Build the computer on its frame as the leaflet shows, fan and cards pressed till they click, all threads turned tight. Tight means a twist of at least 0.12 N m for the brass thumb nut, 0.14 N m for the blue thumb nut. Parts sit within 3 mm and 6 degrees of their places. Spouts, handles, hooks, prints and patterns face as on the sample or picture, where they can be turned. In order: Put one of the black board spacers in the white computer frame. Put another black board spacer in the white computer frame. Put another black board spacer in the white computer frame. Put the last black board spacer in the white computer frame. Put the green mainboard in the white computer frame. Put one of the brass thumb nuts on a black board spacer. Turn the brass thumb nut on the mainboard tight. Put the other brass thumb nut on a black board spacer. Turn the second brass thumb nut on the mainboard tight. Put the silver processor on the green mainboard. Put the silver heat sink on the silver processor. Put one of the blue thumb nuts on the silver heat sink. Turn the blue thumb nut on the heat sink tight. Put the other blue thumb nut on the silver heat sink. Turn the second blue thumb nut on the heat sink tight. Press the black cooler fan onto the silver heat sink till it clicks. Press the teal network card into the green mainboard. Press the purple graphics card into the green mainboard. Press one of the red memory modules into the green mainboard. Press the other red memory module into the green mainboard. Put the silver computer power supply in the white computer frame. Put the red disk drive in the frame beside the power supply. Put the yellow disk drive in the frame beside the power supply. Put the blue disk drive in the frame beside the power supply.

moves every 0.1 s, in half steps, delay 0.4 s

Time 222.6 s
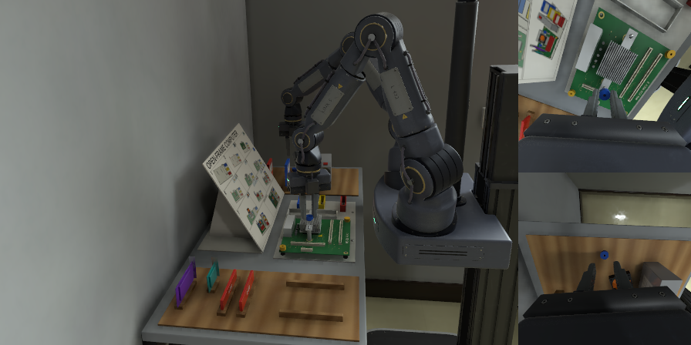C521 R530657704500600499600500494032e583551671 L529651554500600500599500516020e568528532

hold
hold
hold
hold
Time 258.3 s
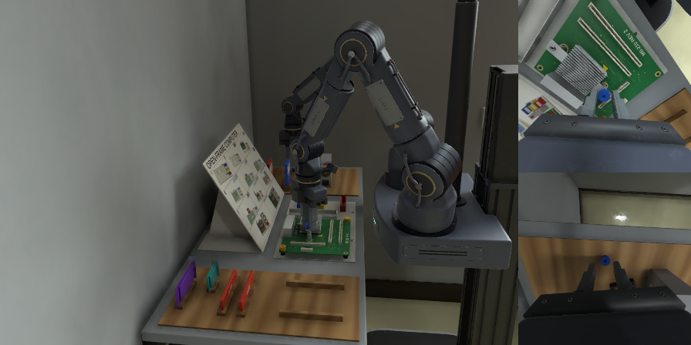C521 R529663704500600500600500494032e581554673 L528658554500600500556500417026e556532524

hold
L503498497500500500494
L503498497500506500500
L503498497500520500494
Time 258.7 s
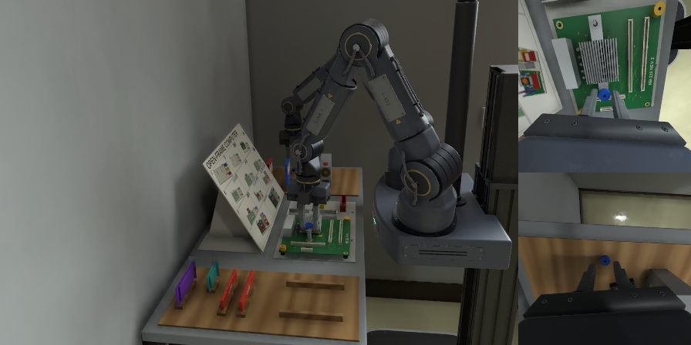C521 R529663704500600500600500494032e581554673 L528658554500600500594500465026e560531530

L503498497500542500500
L503498497500574500500
L503498497500600500500
L503498497500610500500e475508456
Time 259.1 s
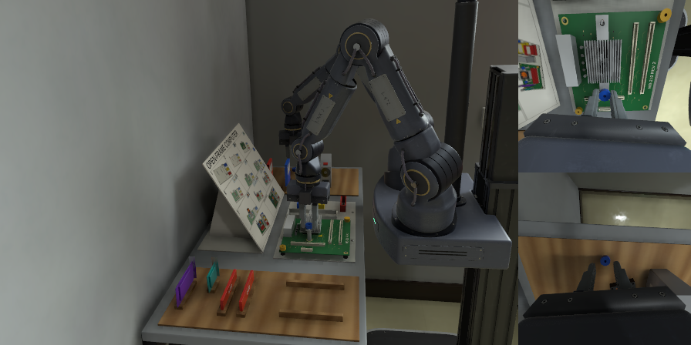C521 R529663704500600500600500494032e581554673 L528658554500600500595500469020e560531531

L503498497500614500500
L503498497502616499500
L503500497502616499500
L505500496500618500500
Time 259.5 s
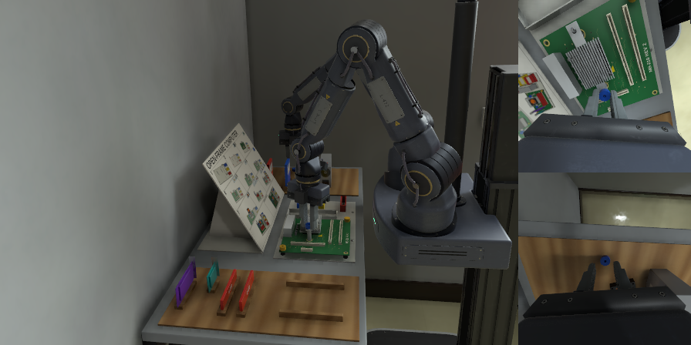C521 R529663704500600500600500494032e581554673 L528658554500600500570500429019e558532526

L504500494500616500500
L504500494500616500500
L504500494500616500500
L504500494500618500500
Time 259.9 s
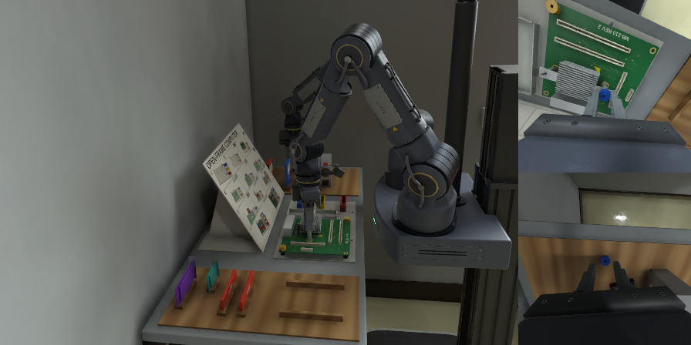C521 R529663704500600500600500494032e581554673 L528658554500600500496500400019e553534518

L503500495500616500500
L503500495500616500500
L503500495500618500500
L503500495500616500500
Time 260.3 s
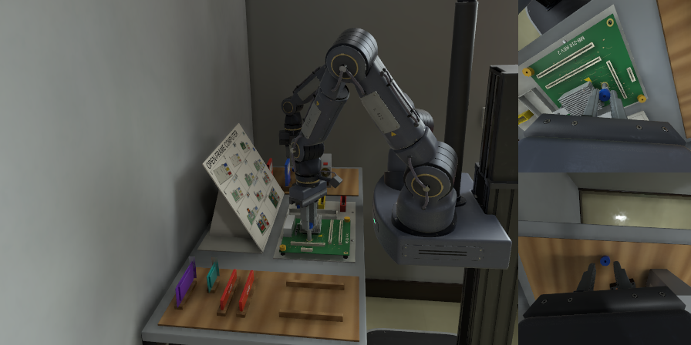C521 R529663704500600500600500494032e581554673 L528658554500600500424500435019e549536512

L502500493500612500500
L502500493500590500500
L503500495500564500500
L503500495500536500500
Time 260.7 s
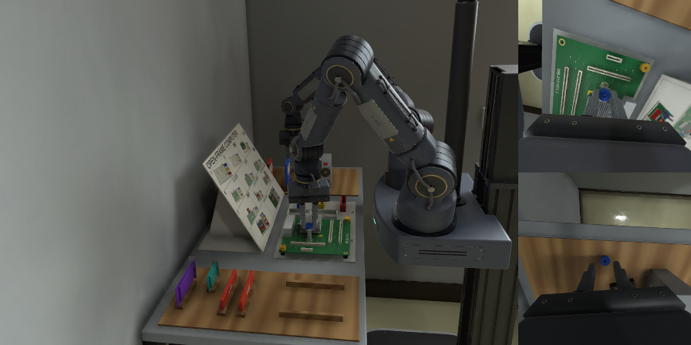C521 R529663704500600500600500494032e581554673 L528658554500600500401500511019e546540506

hold
hold
hold
L503500495500548500500
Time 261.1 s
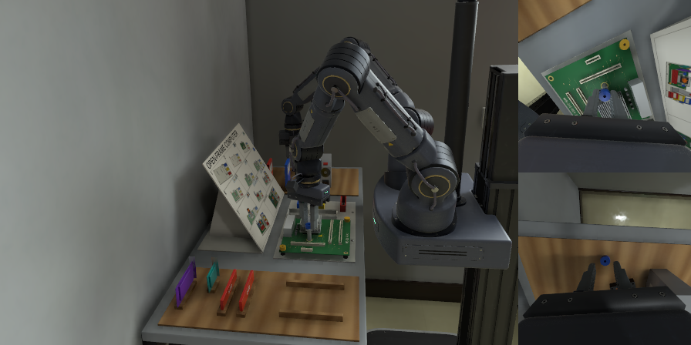C521 R529663704500600500600500494032e581554673 L529658554500600501425500567020e543543502

L503500495500584500500
L503500495500568500500
L503500497498530501500
hold
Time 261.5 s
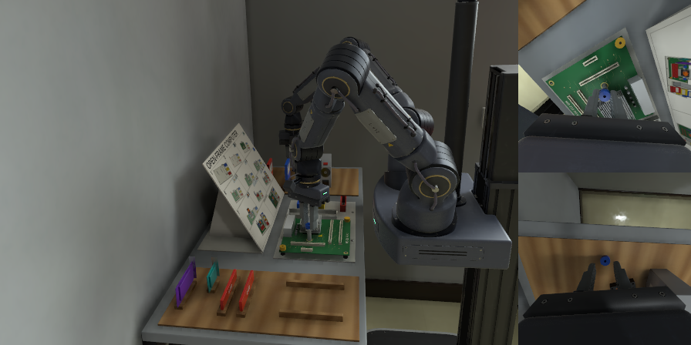C521 R529663704500600500600500494032e581554673 L528658554500600501429500570020e543543501

L503500497500504500504
hold
hold
L503500497500502500510
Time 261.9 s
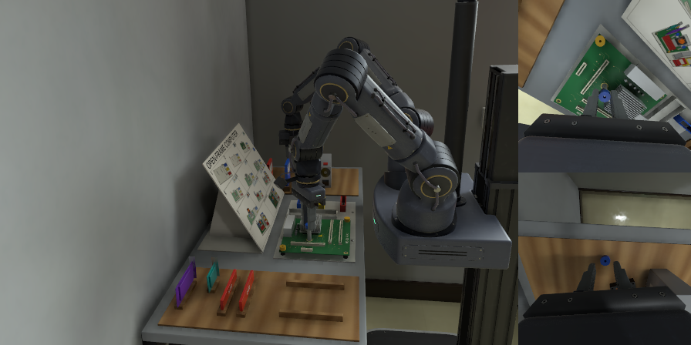C521 R529663704500600500600500494032e581554673 L528658554500600501462500592021e542545499

L503500497500502500509
hold
hold
hold
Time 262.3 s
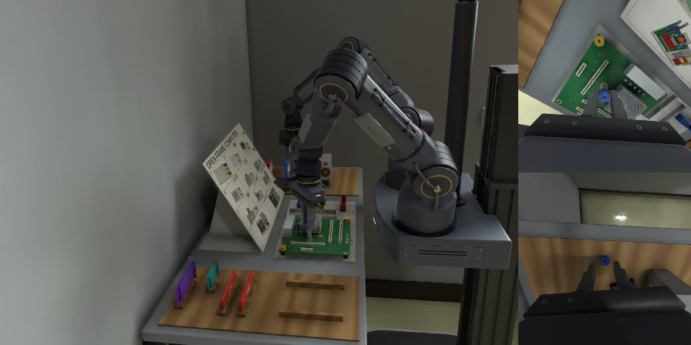C521 R529663704500600500600500494032e581554673 L528658554500600501463500593021e541545499

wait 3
R504508499 L501488497
R504520499 L501478497
R504530499 L496468493500496500500
R502532499 L487464487500492500494
R502524499 L471464476500486500500
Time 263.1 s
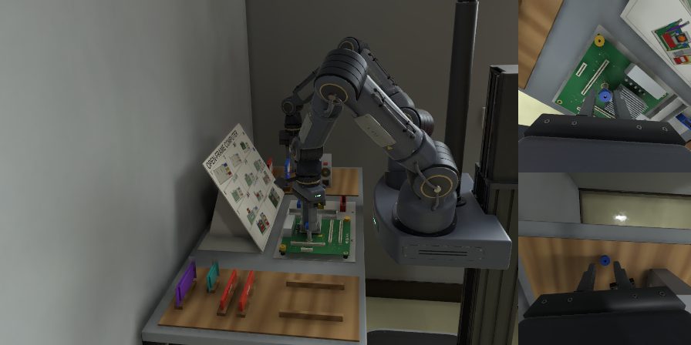C521 R529663704500600500600500494032e581554673 L529658554500600500464500593030e541545499

R502512499503500501494 L456470462500480500500
L437478450500472500500
L425484439500466500500
L418488433500462500500
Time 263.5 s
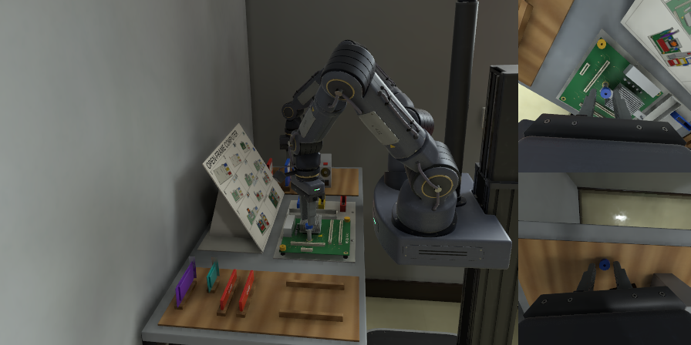C521 R530669704500600500600500494032e579557674 L527653553500600500461500592030e545542496

L413488430498462501500e493516473
L416490433498462501500
L414490432501462502500
L417490435501462502500
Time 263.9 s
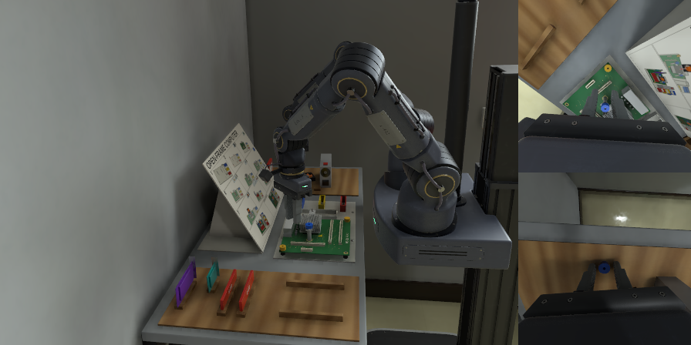C521 R530671704500600501600500494032e579558674 L515648544501600501445500583024e549542491

R502498499500500500494 L417490435498462501500
L417490435498462501500
R500498500500500500494 L416490431500462500500
L421494436501464502500
